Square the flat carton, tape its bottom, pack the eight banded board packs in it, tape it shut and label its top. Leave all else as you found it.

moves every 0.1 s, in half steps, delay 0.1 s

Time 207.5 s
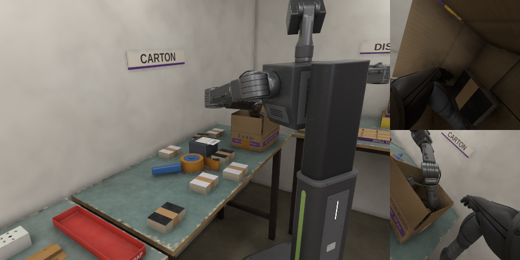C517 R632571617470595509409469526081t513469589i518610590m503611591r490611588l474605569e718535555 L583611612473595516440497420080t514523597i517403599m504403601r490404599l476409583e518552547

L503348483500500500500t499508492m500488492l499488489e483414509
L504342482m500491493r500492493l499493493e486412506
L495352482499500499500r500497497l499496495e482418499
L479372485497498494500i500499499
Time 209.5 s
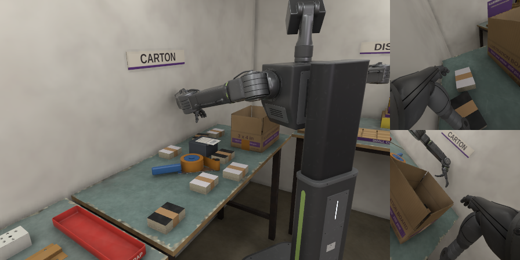C517 R632571617470595509409469526081t513469589i518610590m503611591r490611588l474605569e718535555 L503605611533593484462498407080t513531589i517390590m504389590r490389588l474396571e493555525

L496610496
L500590497
L503556497
L503528497
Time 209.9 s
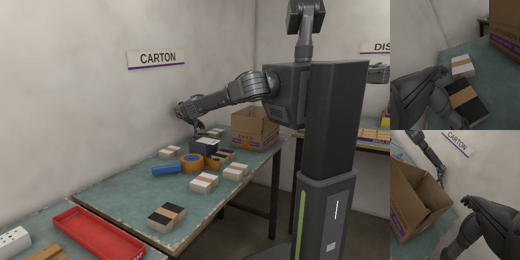C517 R632571617470595509409469526081t513469589i518610590m503611591r490611588l474605569e718535555 L502621611533593484462497407080t513531589i517390590m504389590r490389588l474396571e499561529

hold
hold
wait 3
L497496497
hold
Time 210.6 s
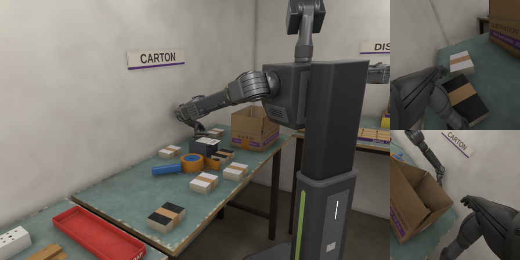C517 R632571617470595509409469526081t513469589i518610590m503611591r490611588l474605569e718535555 L503622611532593484462497407080t513531589i517390590m504389590r490389588l474396571e500562529

hold
hold
L498516493t500497503i500504503m500503503r500503502l501503503
L497530489t500492507i500509507m500509507r500508507l502508508
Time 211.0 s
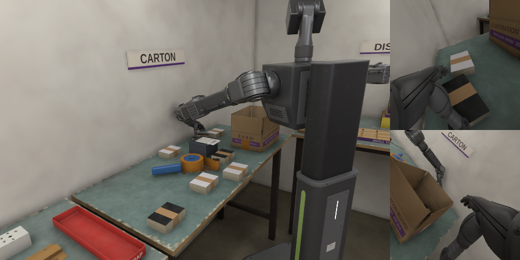C517 R632571617470595509409469526081t513469589i518610590m503611591r490611588l474605569e718535555 L502622611532593484462497407080t513531589i517391590m504390591r490390588l475397572e500562530

L497530489t500489509i500513509m500512509r500512509l502511510
Lt500490508i501512509m500512509r500512509l501512509
L500506494i501512508m500512508r500512508l500510507
Lt500496502i500498498m500512506r500499499l500507504
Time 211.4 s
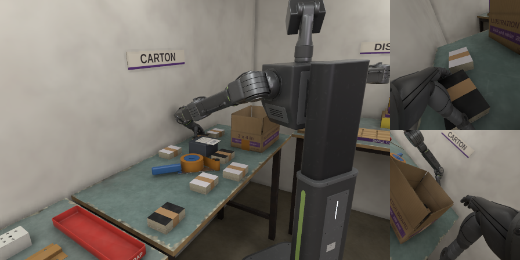C517 R632571617470595509409469526081t513469589i518610590m503611591r490611588l474605569e718535555 L502626610532593484462497407080t513521598i518402600m504403602r490402598l477413586e501563530

Lt500506496m500513504l500505503
Lt499500499i499509504m500500499r499503501l500498499
Lt499495501i500512506r500501500l500495497
Lt500490504i500513506m499497498l500497498
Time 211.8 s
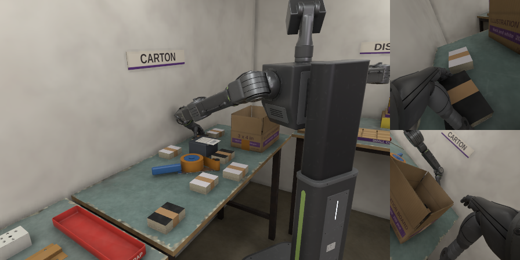C517 R632571617470595509409469526081t513469589i518610590m503611591r490611588l474605569e718535555 L502626610532593484462497407080t513523596i518405602m504407603r490403598l477415587e501563530

Lt500492504i500507503m499502501r500500501
Lt500495503r500499500
Lt500497501i499508503
Lm500501500r500502501l499498499
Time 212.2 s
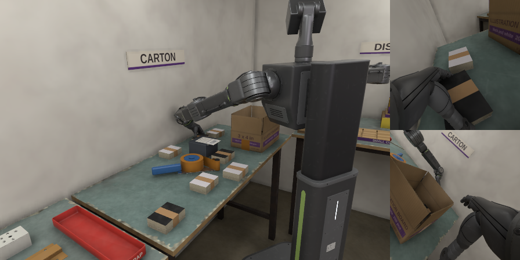C517 R632571617470595509409469526081t513469589i518610590m503611591r490611588l474605569e718535555 L502626610532593484462497407080t513519598i519405602m503407604r490402598l477417588e501563530

L500496497
L500488497
L500470497t499497501i498510504m501503501
L500448497t499496502i499510504m501504501r500502501
L500412497t499495502i499511504
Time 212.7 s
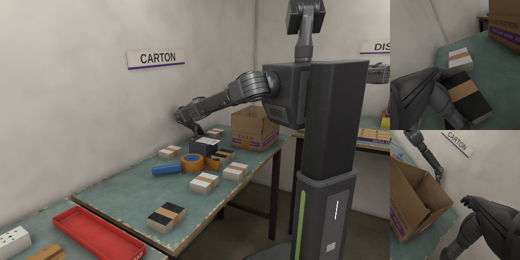C517 R632571617470595508409469526081t513469589i518610590m503611591r490611588l474605569e718535555 L502624610532593484462497407080t513518599i517406602m503407603r490404599l477416588e499562528

L501378496t500489504i500511503m500508502r500502501l500501501e454446475
L507360496t500489503i500510502m500508502r500502501l500502501
L520360494499502499500t500489503i500510501m499508501l500502501
L535392495499504499500t500503501i501500499r500504502
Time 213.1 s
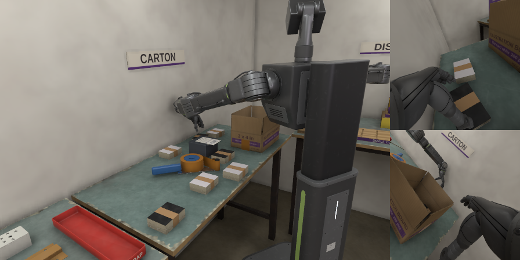C517 R632571617470595509409469526081t513469589i518610590m503611591r490611588l474605569e718535555 L502605610532594484462497407076t513507603i517421607m504415605r490407600l477417589e491553524

L531436497t500501502m500503500r500509502
Lt500497501r500511501
Lt500496501i500502500m500503500
Lt500501500i500499500m500501500r500501500
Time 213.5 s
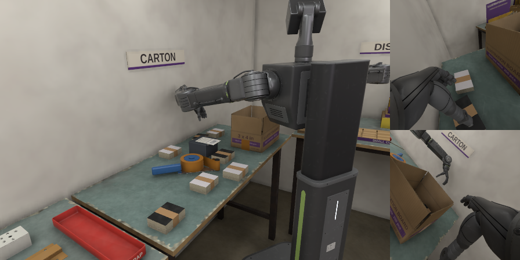C517 R632571617470595509409469526081t513469589i518610590m503611591r490611588l474605569e718535555 L506595610531593483461496408073t513505605i518420605m504419605r490417602l477418589e490550523

Lt500498500i500501500r500501500
L496512496t500495501r499500500
L487556493500498500500t500505499i500490497m500490497r500492497l499493496
L479598493t500521490i500477490m500477490r500479491l498482487
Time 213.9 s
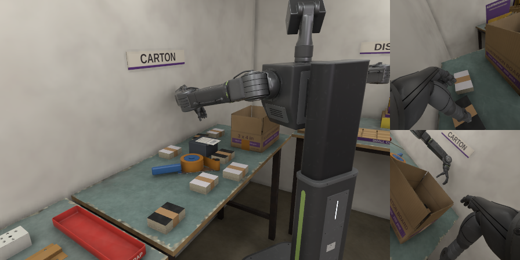C517 R632571617470595509409469526081t513469589i518610590m503611591r490611588l474605569e718535555 L506597610532593483461497408072t513503605i518419605m503418605r489416601l476417588e490551523

L474620492t499527485i500475488m500474488r500475488l498480484
L477618492500498500500t498520487i500480488l499486488
L486600492t498510492i500489492m500489493r500489493l500494493
L494578494501498501500t499504496l500496495
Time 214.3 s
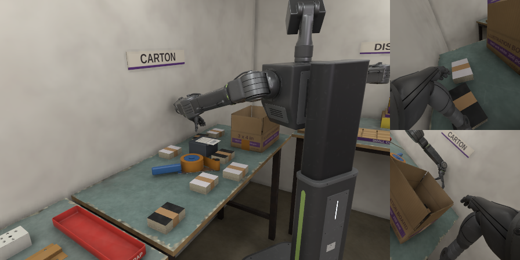C517 R632571617470595509409469526081t513469589i518610590m503611591r490611588l474605569e718535555 L502616609533593483462496408080t511530591i518392592m503392593r489391590l475397573e495560525

L497548494
Lt501501499
L500506497
Lt501500500
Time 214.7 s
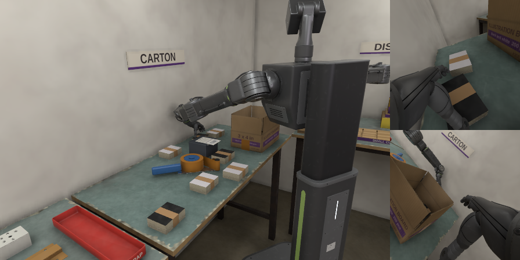C517 R632571617470595509409469526081t513469589i518610590m503611591r490611588l474605569e718535555 L502622608532593484462497407080t512531589i518390590m503389591r490389588l474395570e497563526

hold
Lt501499501i500501501m500501501r500502501l500501502
L499510496t500494505i500506505m500507505r500508506l502506507
L496526490t500489508i500511509m500512509r500513509l502510510
L497530489t500489508i500512509m500512509r500512509l502510510
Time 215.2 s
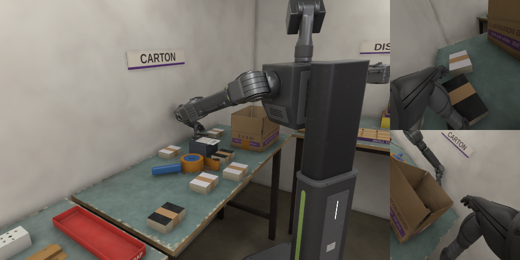C517 R632571617470595509409469526081t513469589i518610590m503611591r490611588l474605569e718535555 L502623608532593484462497407080t513528592i518394593m503393594r490393591l475398574e498563526

L497520492i500512508m500512508r500512508l501511509
L498510493t500496503i500510506m500512507r500504503l500510507
Lt500500501i500499499m500512504r500497498
Lt499502498i499504501m500500499r500502501l500501501
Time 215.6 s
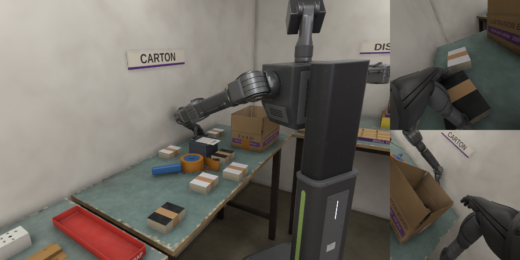C517 R632571617470595509409469526081t513469589i518610590m503611591r490611588l474605569e718535555 L502626608532593484462497407080t513521598i518404601m503406604r490404599l476411585e499564526

Lt500494501i499508502m500499498r500502501l501496498
Lt500485505i499512504m500501499r500503501
Li500509504m500504501r500503501l501502501
Lt499485506i500512505m500507503l500503502
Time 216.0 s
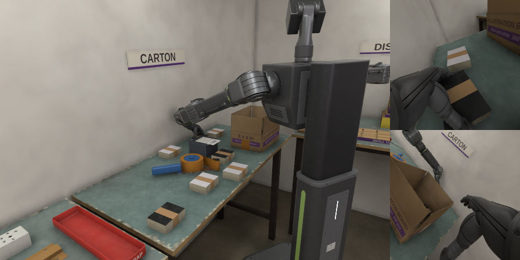C517 R632571617470595509409469526081t513469589i518610590m503611591r490611588l474605569e718535555 L501626607532593484462497407080t514519598i518407601m504406602r490404599l476409584e499565526

Lt499485505i499513505m500508503
Li499515505
hold
L500498497t499485504r500502501
L500492497
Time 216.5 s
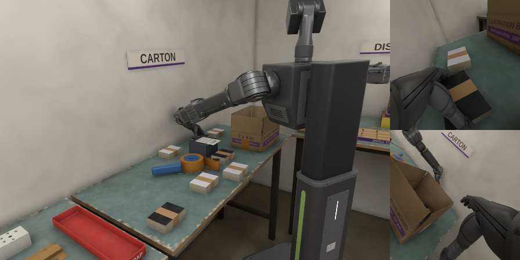C517 R632571617470595509409469526081t513469589i518610590m503611591r490611588l474605569e718535555 L501626607532593484462497407080t514517600i518406602m504407604r490406599l476412586e499565526

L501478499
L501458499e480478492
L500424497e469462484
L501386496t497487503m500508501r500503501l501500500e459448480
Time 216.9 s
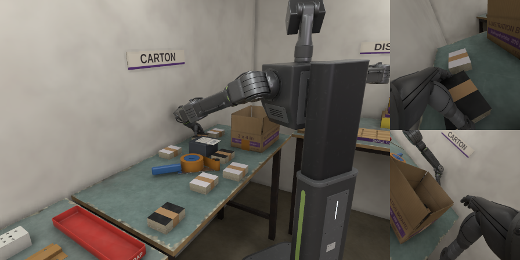C517 R632571617470595508409469526081t513469589i518610590m503611591r490611588l474605569e718535555 L501621608532593484462497407080t514517600i518406602m503407604r490406600l476412586e495562525

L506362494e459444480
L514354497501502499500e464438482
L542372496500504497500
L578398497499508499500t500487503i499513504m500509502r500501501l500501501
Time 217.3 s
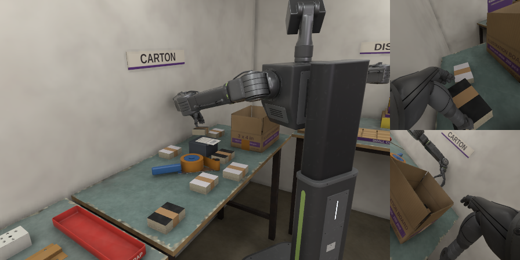C517 R632571617470595509409469526081t513469589i518610590m503611591r490611588l474605569e718535555 L504598608532593484462497408077t511506603i518418606m503414605r490408600l477412586e489552521

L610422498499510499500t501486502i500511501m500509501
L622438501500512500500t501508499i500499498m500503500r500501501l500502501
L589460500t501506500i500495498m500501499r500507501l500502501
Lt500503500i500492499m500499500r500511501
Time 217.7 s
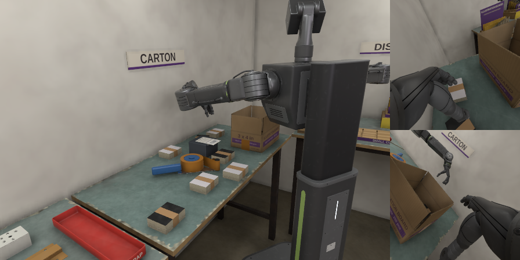C517 R632571617470595509409469526081t513469589i518610590m503611591r490611588l474605569e718535555 L521587608530594482457497410072t512505604i517422606m503419605r490410601l477415587e489548522

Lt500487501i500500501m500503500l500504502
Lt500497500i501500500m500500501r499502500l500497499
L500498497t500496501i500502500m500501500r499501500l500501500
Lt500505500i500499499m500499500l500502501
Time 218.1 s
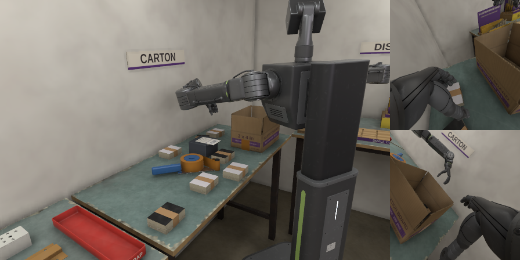C517 R632571617470595509409469526081t513469589i518610590m503611591r490611588l474605569e718535555 L523587608531593482456497410066t512499605i518421606m503420606r489417602l477415587e489548522

Ll500503502
L483516495500494500500t500508499i500493500m500494500r500496500l500498499
L449554492500484500500t500511497i500489498m500488499r501492500l500493496
L415592487500472500500t500515494i500485494m500484495r500485496l501492495
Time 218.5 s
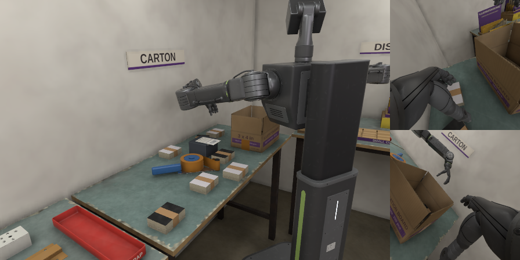C517 R633571617470595509409469526081t513469589i518610590m503611591r490611588l474605569e718535555 L521589608531593482459497409079t512507604i518414605m503415606r489414602l477416588e488549521

L395614485500466500500t501516492i500484491m500486494r500483492l500488491
L404604485500468500500t499517489i500484489m500484489r500484491l498484486
L436568488t500515489i500485489m500485489r500486490
Lr500490492
